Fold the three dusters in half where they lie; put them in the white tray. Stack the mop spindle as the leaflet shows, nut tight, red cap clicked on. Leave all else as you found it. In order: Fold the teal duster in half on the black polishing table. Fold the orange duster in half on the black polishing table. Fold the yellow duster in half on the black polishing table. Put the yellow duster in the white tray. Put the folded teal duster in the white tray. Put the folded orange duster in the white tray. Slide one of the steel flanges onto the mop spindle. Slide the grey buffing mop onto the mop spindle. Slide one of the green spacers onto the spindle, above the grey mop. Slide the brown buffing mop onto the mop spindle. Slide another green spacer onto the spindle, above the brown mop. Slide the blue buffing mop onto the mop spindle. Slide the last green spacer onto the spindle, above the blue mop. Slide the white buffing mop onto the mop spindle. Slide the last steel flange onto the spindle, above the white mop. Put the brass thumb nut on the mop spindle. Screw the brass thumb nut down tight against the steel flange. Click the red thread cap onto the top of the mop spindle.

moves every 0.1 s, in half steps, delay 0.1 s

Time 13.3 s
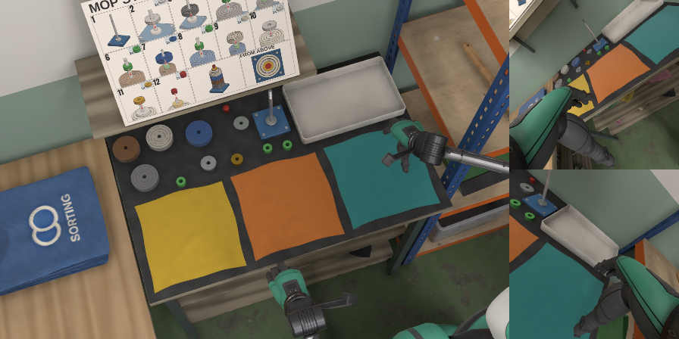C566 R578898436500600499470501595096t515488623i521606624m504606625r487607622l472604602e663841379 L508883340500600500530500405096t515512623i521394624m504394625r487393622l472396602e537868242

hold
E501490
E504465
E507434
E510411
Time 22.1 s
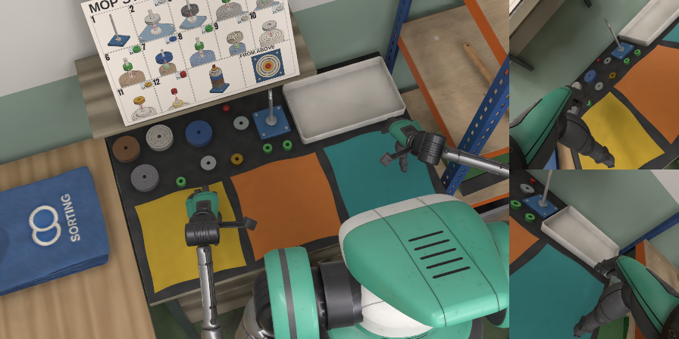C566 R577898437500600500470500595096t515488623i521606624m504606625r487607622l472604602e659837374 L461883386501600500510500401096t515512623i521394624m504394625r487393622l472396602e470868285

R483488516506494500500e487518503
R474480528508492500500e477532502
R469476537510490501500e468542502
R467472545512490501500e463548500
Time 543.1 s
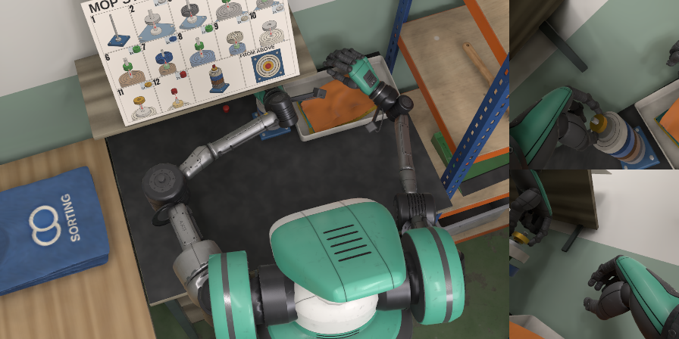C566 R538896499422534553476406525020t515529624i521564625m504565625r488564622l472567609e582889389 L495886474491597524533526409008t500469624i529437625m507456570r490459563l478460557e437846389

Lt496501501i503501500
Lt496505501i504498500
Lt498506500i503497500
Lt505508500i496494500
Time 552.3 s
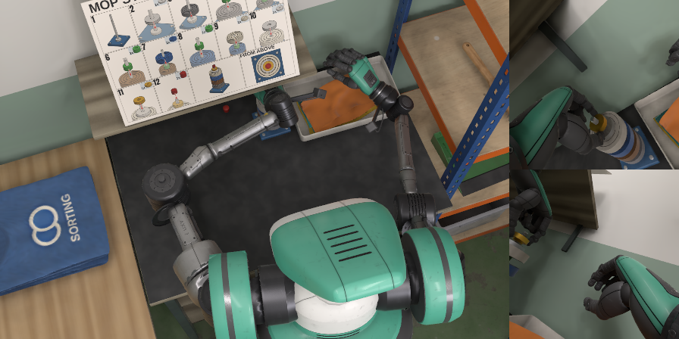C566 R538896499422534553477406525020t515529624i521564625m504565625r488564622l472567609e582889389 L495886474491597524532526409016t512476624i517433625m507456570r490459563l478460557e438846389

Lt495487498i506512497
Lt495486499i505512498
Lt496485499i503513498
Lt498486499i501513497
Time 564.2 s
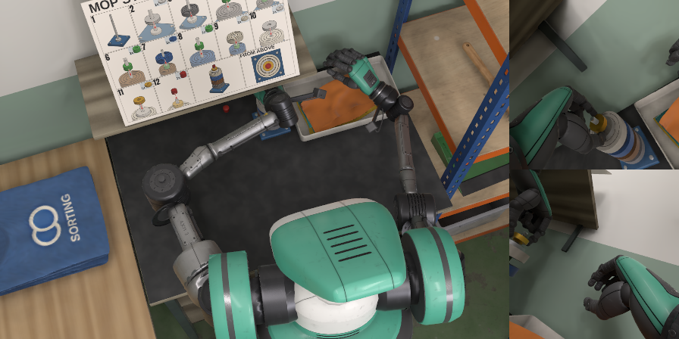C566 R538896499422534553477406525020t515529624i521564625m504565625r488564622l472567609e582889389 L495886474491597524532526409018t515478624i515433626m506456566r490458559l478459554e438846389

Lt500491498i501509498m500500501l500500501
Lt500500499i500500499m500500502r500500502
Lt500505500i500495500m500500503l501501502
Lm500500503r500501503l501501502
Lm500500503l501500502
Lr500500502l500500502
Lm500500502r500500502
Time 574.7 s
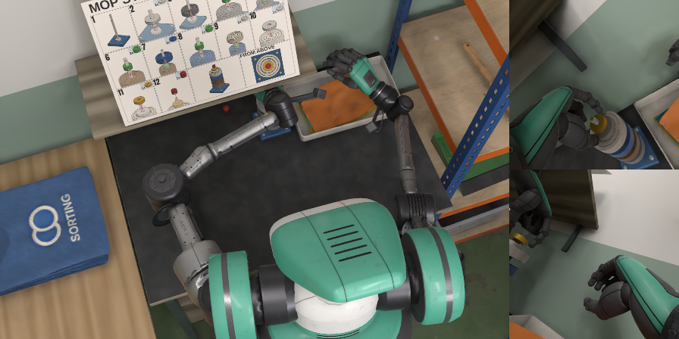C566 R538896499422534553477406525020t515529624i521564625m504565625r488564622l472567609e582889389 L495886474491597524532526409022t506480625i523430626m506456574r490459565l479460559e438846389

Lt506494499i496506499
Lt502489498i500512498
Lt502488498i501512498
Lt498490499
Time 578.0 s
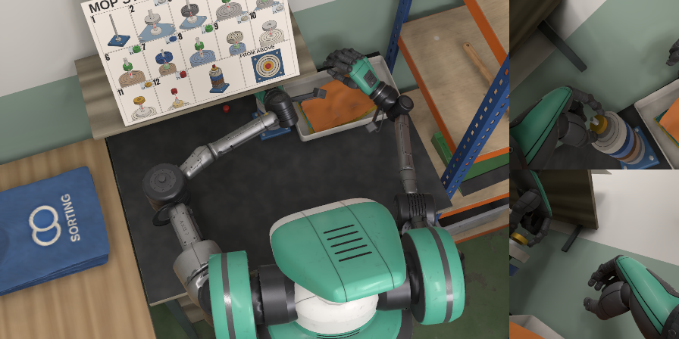C566 R538896499422534553477406525020t515529624i521564625m504565625r488564622l472567609e582889389 L495886475491597524533526409006t499469625i531440625m506456574r490459565l479460559e438846389

Lt496504500i503497500
Lt501506500i499495500
Lt509509500i491492500
Lt516509500i485491500
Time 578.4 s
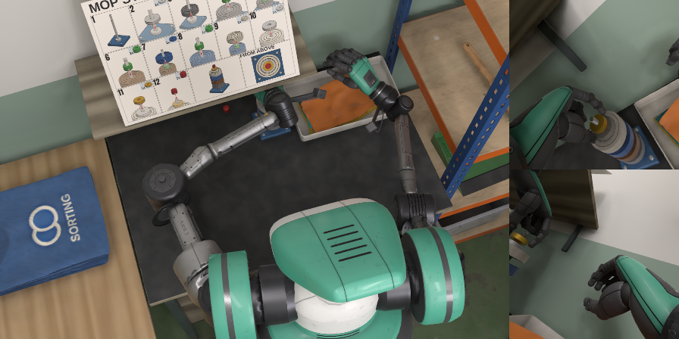C566 R538896499422534553477406525020t515529624i521564625m504565625r488564622l472567609e582889389 L495887474491597524532526409013t496474625i532436626m506456574r490459565l479460559e438846389

Lt516507500i484494500
Lt511500500i491501500
Lt505493499i496508499
Lt502488498i500513498
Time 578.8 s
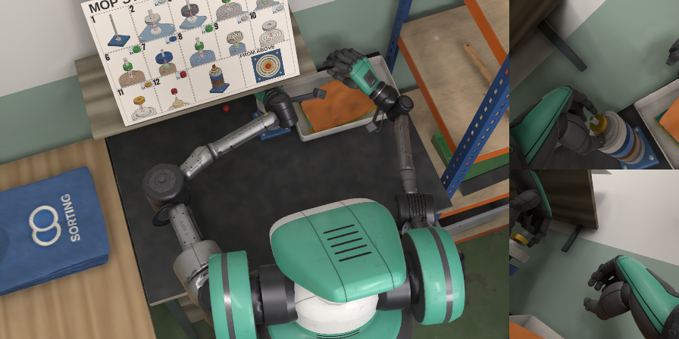C566 R538896499422534553477406525020t515529624i521564625m504565625r488564622l472567609e582889389 L495887474491597524532526409023t514481625i516430626m506456574r490459565l479460559e438846389

Lt499488498i501512498
Lt498490498i502511498
Lt497490498i503510497
Lt496489498i505511497
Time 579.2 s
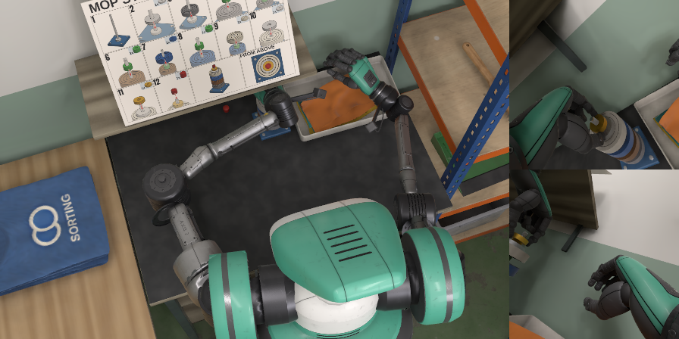C566 R538896499422534553477406525020t515529624i521564625m504565625r488564622l472567609e582889389 L495886474491597524532525409017t513477624i516434626m506456574r490459565l479460559e438846389

Lt495488498i506511497
Lt494487499i505512498
Lt495486499i504513497
Lt497486499i503514497
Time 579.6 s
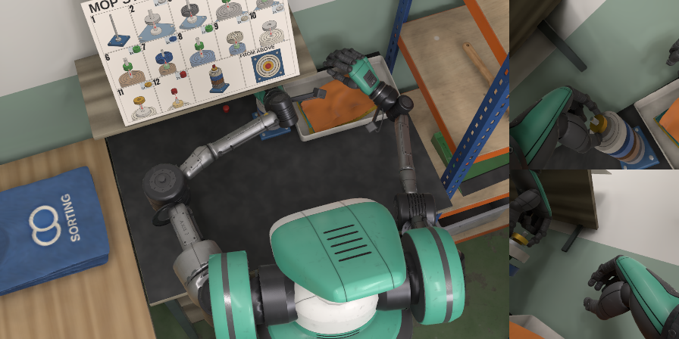C566 R538896499422534553477406525020t515529624i521564625m504565625r488564622l472567609e582889389 L495886474491597524533525409014t505474625i524435626m506456574r490459565l479460559e438846389

Lt499486499i501514497
Lt495498500i503503500
Lt495501500i503500500
Lt495503500i503497500
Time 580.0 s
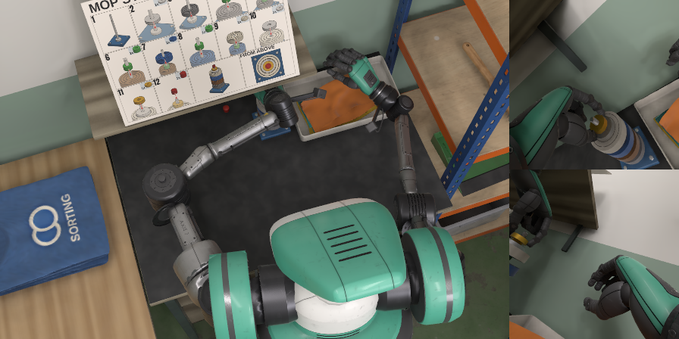C566 R538896499422534553477406525020t515529624i521564625m504565625r488564622l472567609e582889389 L495886474491597524533526409007t498470625i532439626m506456574r490459565l479460559e438846389

Lt498505500i501496500
Lt506508500i495493500
Lt514509500i487492500
Lt518508500i484493500
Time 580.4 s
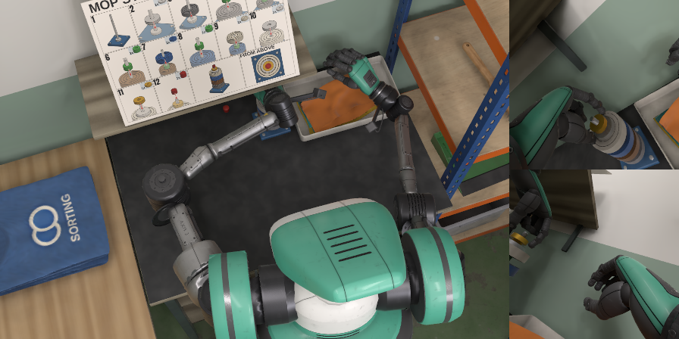C566 R538896499422534553477406525020t515529624i521564625m504565625r488564622l472567609e582889389 L495887474491597524532526409016t499476625i530433626m506456574r490459565l479460559e438846389

Lt513503499i488498499
Lt507496499i494505499
Lt503489499i499511499
Lt501487498i500512498
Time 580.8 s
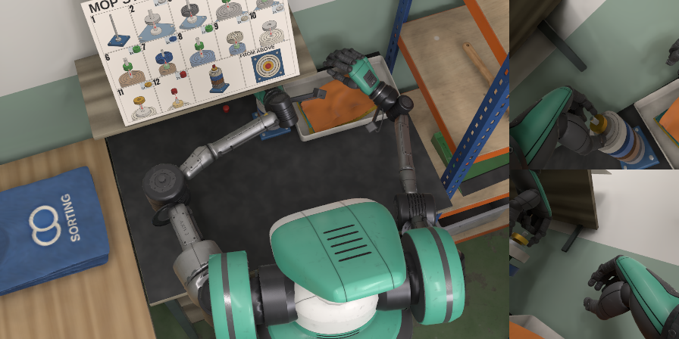C566 R538896499422534553477406525020t515529624i521564625m504565625r488564622l472567609e582889389 L495887474491597524532526409020t514479624i515432625m506456574r490459565l479460559e438846389

Lt498490499i501511498
Lt497490498i503510497
Lt496490498i504511497
Lt495489498i505511497
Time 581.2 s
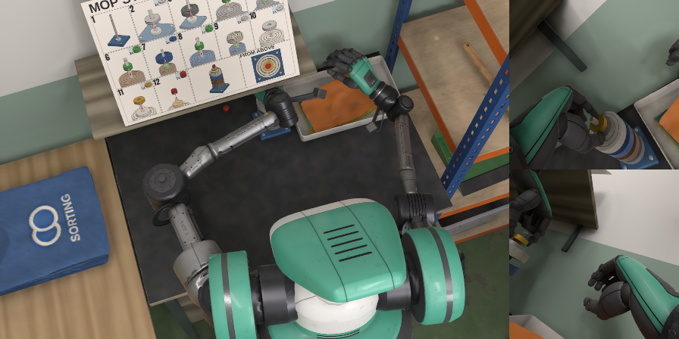C566 R538896499422534553477406525020t515529624i521564625m504565625r488564622l472567609e582889389 L495886474491597524532525409017t513477624i516434626m506456574r490459565l479460559e438846389

Lt495488498i506512497
Lt495486499i506513497
Lt496486499i504514497
Lt497486499i501514497
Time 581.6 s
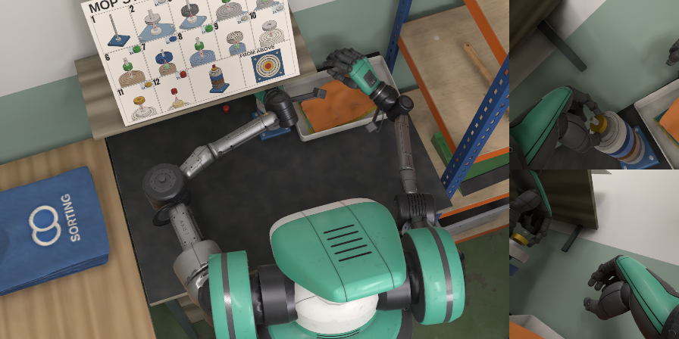C566 R538896499422534553477406525020t515529624i521564625m504565625r488564622l472567609e582889389 L495886474491597524533525409012t504474625i527436626m506456574r490459565l479460559e438846389

Lt500487499
Lt495500500i503501500
Lt494503500i503498500
Lt496504500i503497500
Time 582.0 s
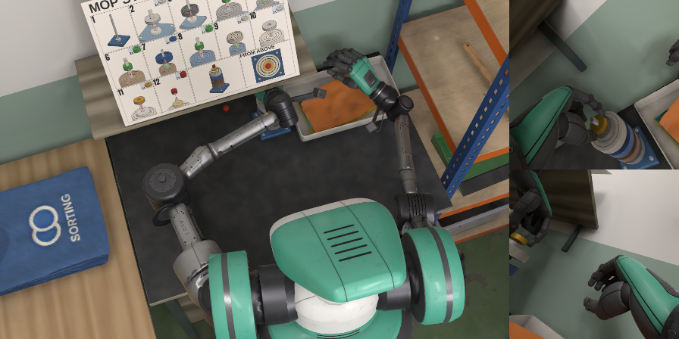C566 R538896499422534553477406525020t515529624i521564625m504565625r488564622l472567609e582889389 L495886475491597524533526409007t497470625i532440626m506456574r490459565l479460559e438846389

Lt503507500i498494500
Lt511509500i490491500
Lt517509500i484492500
Lt515505500i485496500
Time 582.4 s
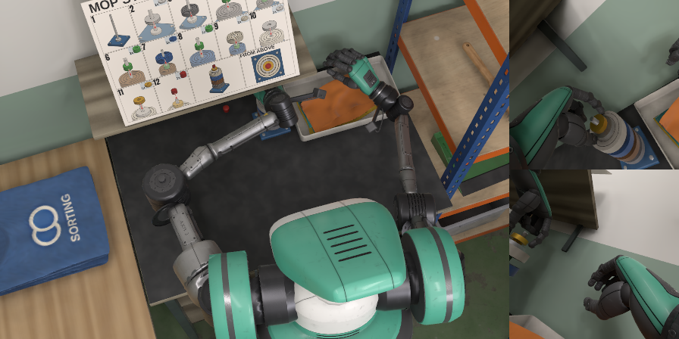C566 R538896499422534553477406525020t515529624i521564625m504565625r488564622l472567609e582889389 L495887474491597524532526409019t503478625i527431626m506456574r490459565l479460559e438846389

Lt510499499i492502499
Lt504492499i497509499
Lt502488498i501512498
Lt498489498i501511498
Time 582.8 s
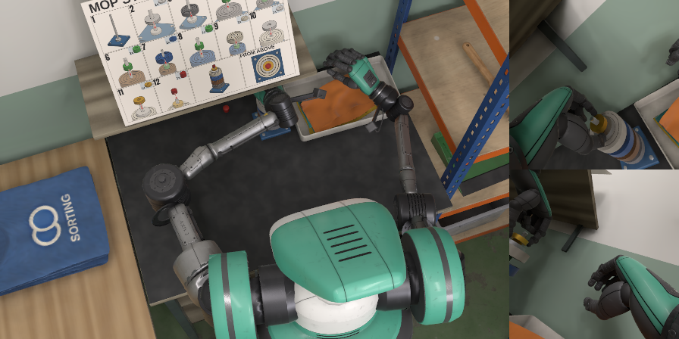C566 R538896499422534553477406525020t515529624i521564625m504565625r488564622l472567609e582889389 L495887474491597524532526409019t515478624i515433625m506456574r490459565l479460559e438846389

Li502510498
Lt496490499i503510498
Lt495489499i505511498
Lt494488498i506512497
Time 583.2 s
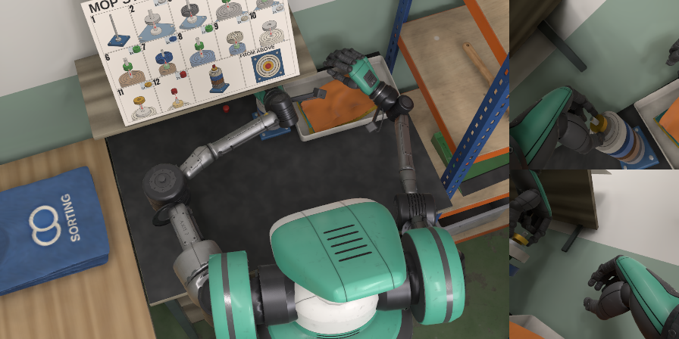C566 R538896499422534553477406525020t515529624i521564625m504565625r488564622l472567609e582889389 L495886474491597524533525409017t511476625i518433626m506456574r490459565l479460559e438846389

Lt495487498i506513497
Lt496486499i504514497
Lt497486499i502514497
Lt499486499
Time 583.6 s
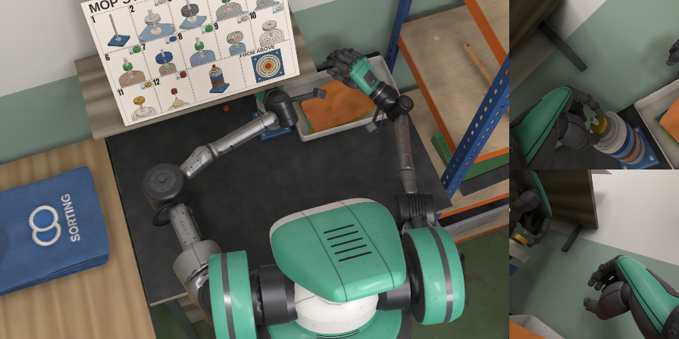C566 R538896499422534553477406525020t515529624i521564625m504565625r488564622l472567609e582889389 L495886474491597524533526409009t501471625i529438626m506456574r490459565l479460559e438846389

Lt496498500i503502500
Lt495502500i503499500
Lt495504500i503498500
Lt499506500i500496500
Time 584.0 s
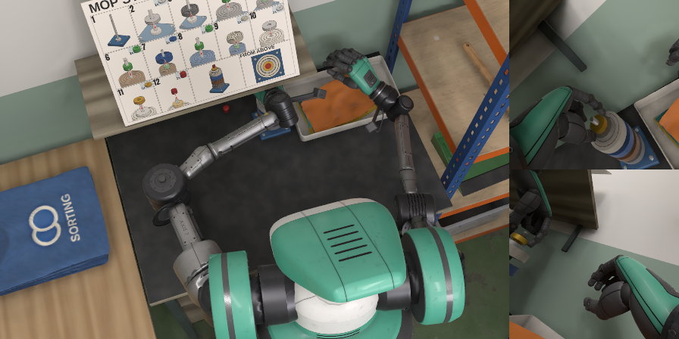C566 R538896499422534553477406525020t515529624i521564625m504565625r488564622l472567609e582889389 L495887474491597524532526409009t495472625i533438626m506456574r490459565l479460559e438846389

Lt507508500i493492500
Lt515509500i486491500
Lt517507500i484493500
L500500500t512502500i489499500
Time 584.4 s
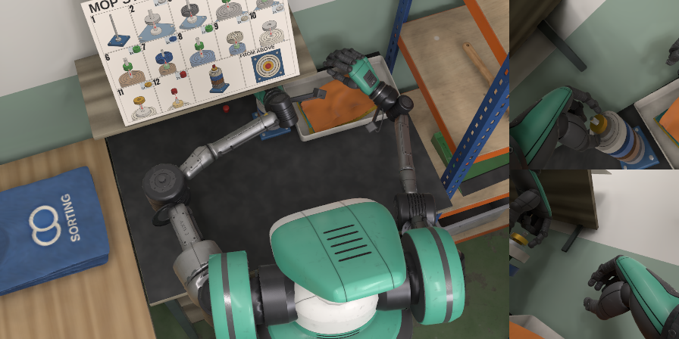C566 R538896499422534553477406525020t515529624i521564625m504565625r488564622l472567609e582889389 L495887474491597524532526409023t509481625i520429626m506456574r490459565l479460559e438846389

Lt506494499i495507499
Lt503488498i500512498
Lt502487498i501512498
Lt499490499i502511498
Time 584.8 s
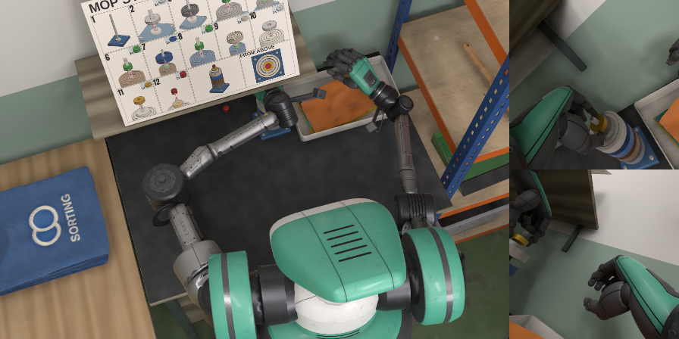C566 R538896499422534553477406525020t515529624i521564625m504565625r488564622l472567609e582889389 L495887474491597524532525409017t514477624i515433626m506456574r490459565l479460559e438846389

Lt497490499i503510498
Lt496490498i504511497
Lt495489498i505511497
Lt495488498i506512497
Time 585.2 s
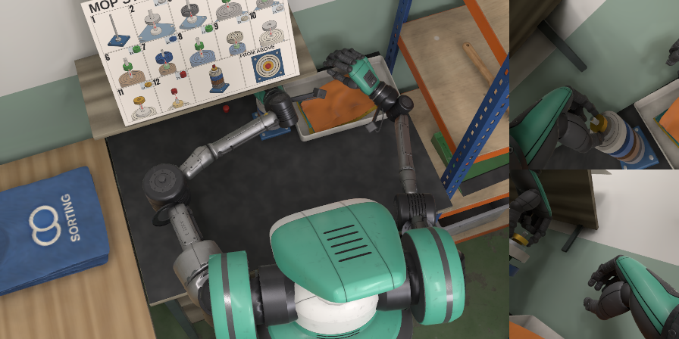C566 R538896499422534553477406525020t515529624i521564625m504565625r488564622l472567609e582889389 L495887474491597524533525409016t510476624i520434626m506456574r490459565l479460559e438846389

Lt495486499i505513497
Lt496486499i503514497
Lt498486499i501513497
Lt501487499i499513497
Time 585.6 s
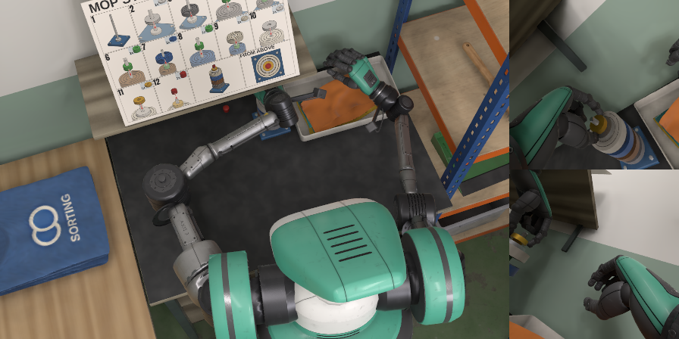C566 R538896499422534553477406525020t515529624i521564625m504565625r488564622l472567609e582889389 L495887475491597524533526409008t500470625i530439626m506456574r490459565l479460559e438846389

Lt496500500i504501500
Lt495503499i504497500
Lt497505500i502496500
Lt503508500i496493500
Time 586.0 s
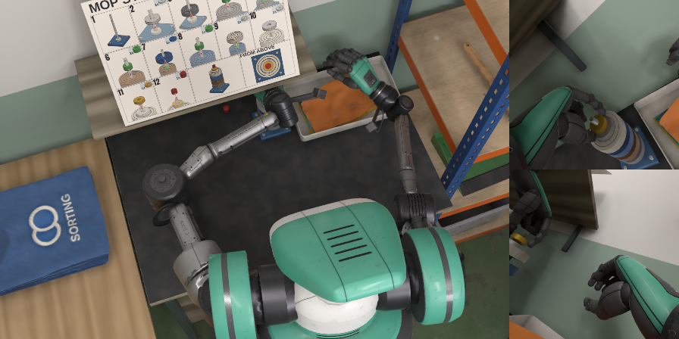C566 R538896499422534553477406525020t515529624i521564625m504565625r488564622l472567609e582889389 L495887474491597524532526409010t495472624i534438626m506456574r490459565l479460559e438846389

Lt512510500i488491500
Lt517509500i484492500
Lt514504500i486497500
Lt508497500i493504500
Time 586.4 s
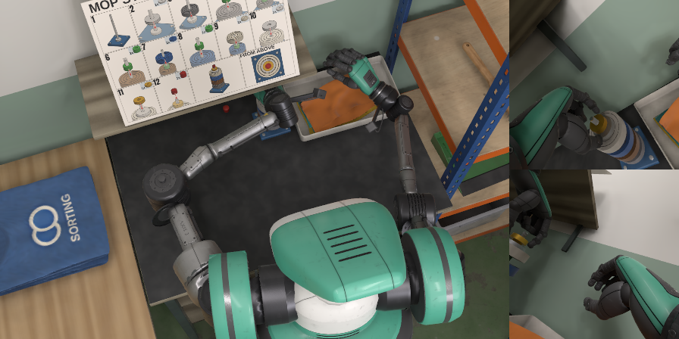C566 R538896499422534553477406525020t515529624i521564625m504565625r488564622l472567609e582889389 L495887474491597524532526409025t512482625i517428626m506456574r490459565l479460559e438846389

Lt503490499i498510499
Lt502487498i501513498
Lt499489498
Lt498490498i502510497
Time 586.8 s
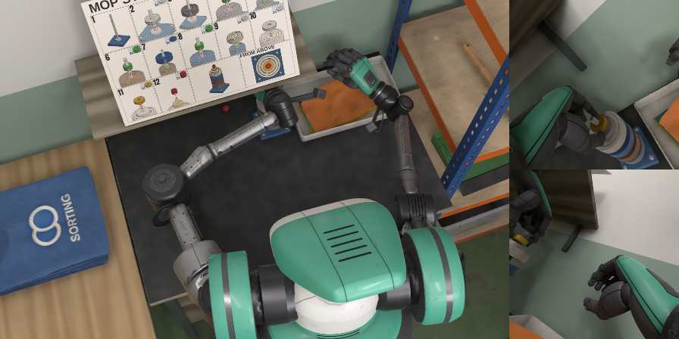C566 R538896499422534553477406525020t515529624i521564625m504565625r488564622l472567609e582889389 L495887474491597524532525409017t514477624i515433626m506456574r490459565l479460559e438846389

Lt497490498i504511497
Lt496489498i505511497
Lt495488498i506512497
Lt494487499i505513497
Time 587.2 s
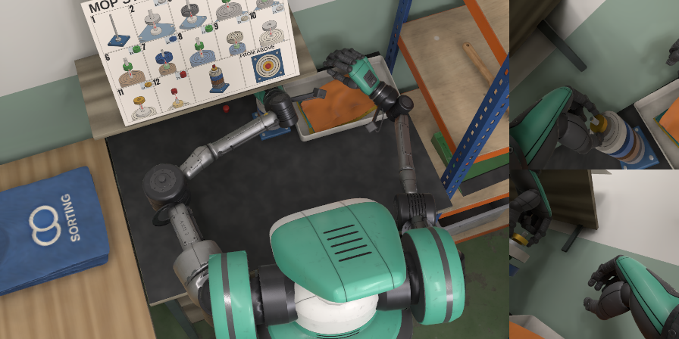C566 R538896499422534553477406525020t515529624i521564625m504565625r488564622l472567609e582889389 L495887474491597524533525409016t509476624i522434626m506456574r490459565l479460559e438846389

Lt495486499i504513497
Lt497486499i502514497
Lt500487499
Lt496499500i503502500
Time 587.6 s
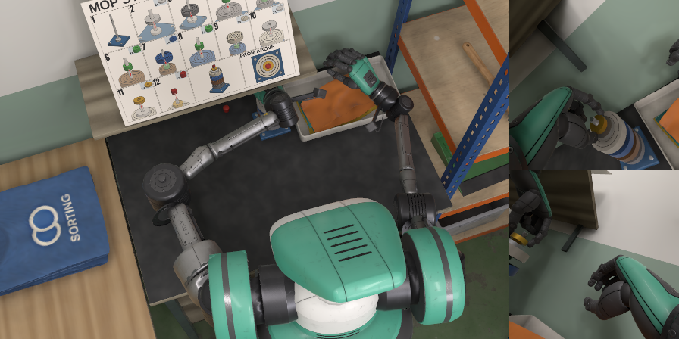C566 R538896499422534553477406525020t515529624i521564625m504565625r488564622l472567609e582889389 L495887475491597524533526409007t499470624i531440626m506456574r490459565l479460559e438846389

Lt495502500i504498500
Lt495504500i503497500
Lt501506500i499495500
Lt509509500i491492500
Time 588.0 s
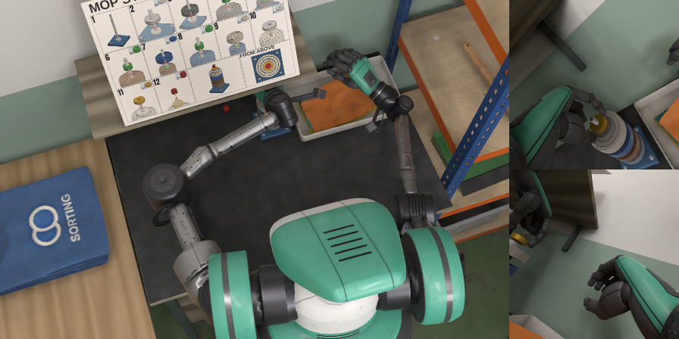C566 R538896499422534553477406525020t515529624i521564625m504565625r488564622l472567609e582889389 L495887474491597524532526409012t495473624i534437626m506456574r490459565l479460559e438846389

Lt517509500i485492500
Lt516507500i484494500
Lt510500500i490501500
Lt505493499i497508499
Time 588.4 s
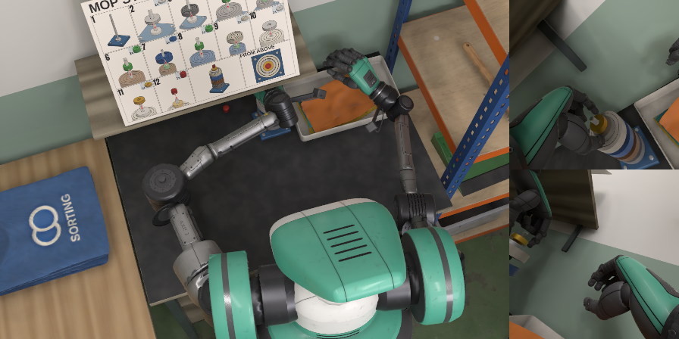C566 R538896499422534553477406525020t515529624i521564625m504565625r488564622l472567609e582889389 L495887474491597524532526409024t513482625i516429626m506456574r490459565l479460559e438846389

Lt502487498i500512498
Lt499488498i501512498
Li502510498
Lt497490499i503510498
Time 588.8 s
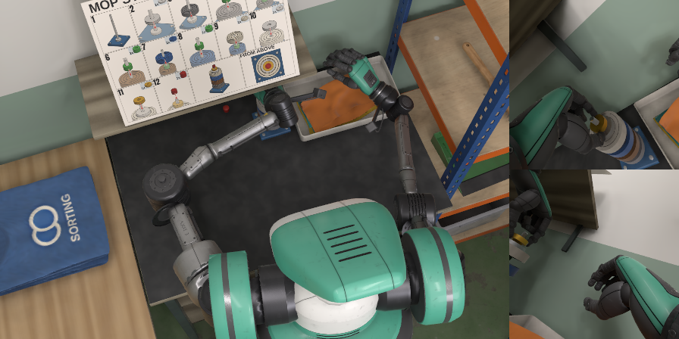C566 R538896499422534553477406525020t515529624i521564625m504565625r488564622l472567609e582889389 L495887474491597524532525409017t513477624i515433626m506456574r490459565l479460559e438846389

Lt496489498i504511497
Lt495488498i506511497
Lt495487499i506512497
Lt495486499i505513497
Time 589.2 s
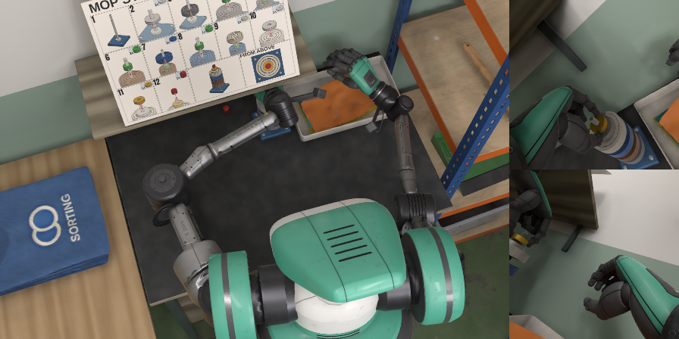C566 R538896499422534553477406525020t515529624i521564625m504565625r488564622l472567609e582889389 L495887474491597524533525409015t507475624i524435626m506456574r490459565l479460559e438846389

Lt497486499i503514497
Lt499486499
Lt496498500i503503500
Lt495501500i503500500
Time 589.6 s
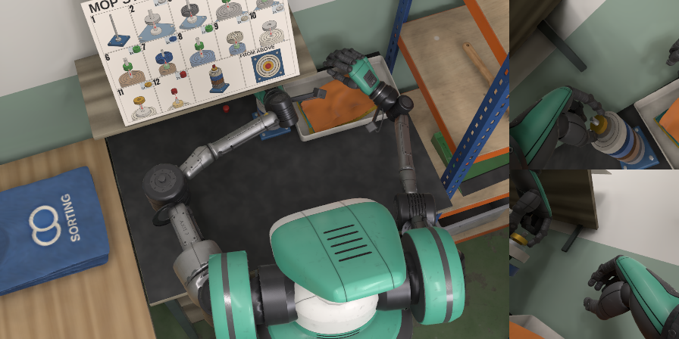C566 R538896499422534553477406525020t515529624i521564625m504565625r488564622l472567609e582889389 L495887475491597524533526409007t499469625i531440626m506456574r490459565l479460559e438846389

Lt495503499i503498500
Lt498505500i501496500
Lt506508500i495492500
Lt514510500i487491500
